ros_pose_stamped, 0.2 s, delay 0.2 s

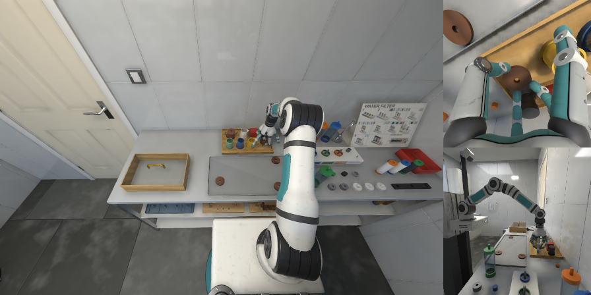R 701 -115 67, 0 0 -100, 99 17 0, 50, tips 0 -33 146, 92 -30 144, 19 27 146, -20 27 146, -90 -29 144. Base. Camera 20 185 820, 64 -1 -77, -1 -100 0
pose: {position: {x: 0.7010, y: -0.1154, z: 0.0668}, orientation: {x: -0.644, y: -0.765, z: 0.000, w: 0.000}}
gripper: {position: 0.0501}
thumb: {thumb_x: 0.0000, thumb_y: -0.0328, thumb_z: 0.1461}
index: {index_x: 0.0918, index_y: -0.0298, index_z: 0.1444}
middle: {middle_x: 0.0191, middle_y: 0.0268, middle_z: 0.1460}
ring: {ring_x: -0.0199, ring_y: 0.0270, ring_z: 0.1460}
little: {little_x: -0.0897, little_y: -0.0290, little_z: 0.1444}
base: {forward: 0.0000, left: 0.0000, turn_left: 0.000}

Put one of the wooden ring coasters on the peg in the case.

pose: {position: {x: 0.7009, y: -0.1156, z: 0.0387}, orientation: {x: -0.644, y: -0.765, z: 0.000, w: 0.000}}
gripper: {position: 0.0356}
thumb: {thumb_x: 0.0000, thumb_y: -0.0258, thumb_z: 0.1435}
index: {index_x: 0.0914, index_y: -0.0296, index_z: 0.1446}
middle: {middle_x: 0.0156, middle_y: 0.0215, middle_z: 0.1440}
ring: {ring_x: -0.0161, ring_y: 0.0218, ring_z: 0.1439}
little: {little_x: -0.0898, little_y: -0.0290, little_z: 0.1444}
